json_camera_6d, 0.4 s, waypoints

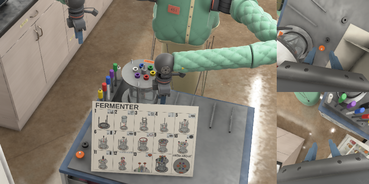R -280 -254 1750, -2 73 68, 41 63 -66, 39. L 102 37 1640, -3 73 68, 11 68 -72, 44. Base. Camera 1304, 2 -73 -68
{"right": {"position": [-0.280, -0.254, 1.750], "rotation": [0.910, -0.268, 0.316, 0.414, 0.629, -0.658], "gripper": 0.039}, "left": {"position": [0.102, 0.037, 1.640], "rotation": [0.994, -0.056, 0.097, 0.109, 0.682, -0.723], "gripper": 0.044}, "base": [0.000, 0.000, 0.000]}

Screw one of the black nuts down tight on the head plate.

{"right": {"position": [-0.280, -0.254, 1.750], "rotation": [0.910, -0.268, 0.316, 0.414, 0.629, -0.658], "gripper": 0.039}, "left": {"position": [0.111, 0.143, 1.707], "rotation": [0.973, -0.137, 0.186, 0.230, 0.666, -0.710], "gripper": 0.044}, "base": [0.000, 0.000, 0.000]}
